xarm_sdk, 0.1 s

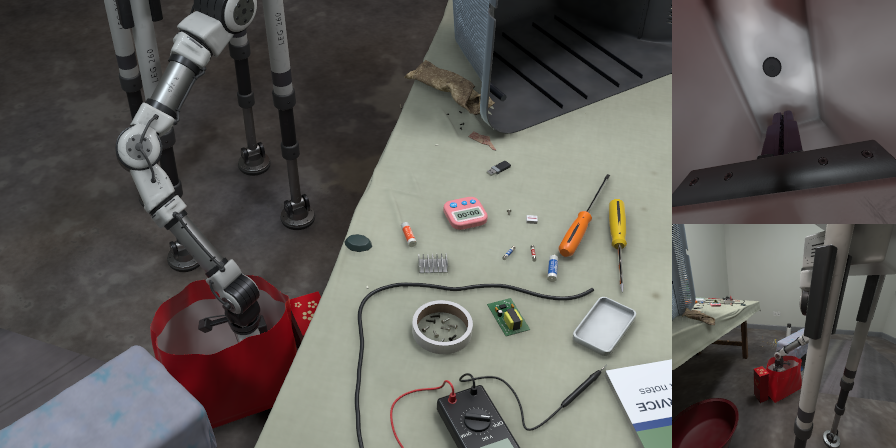R 614 -175 122, -8 3 -100, -99 11 8, 3. Camera 1914 -557 1736, -67 31 -67, 46 89 -4
arm.set_servo_cartesian([613.8, -175.0, 121.9, 175.4, 1.3, -96.6])
arm.set_gripper_position(20)

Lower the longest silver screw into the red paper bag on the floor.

arm.set_servo_cartesian([615.7, -175.0, 65.9, 175.7, 1.2, -96.7])
arm.set_gripper_position(0)
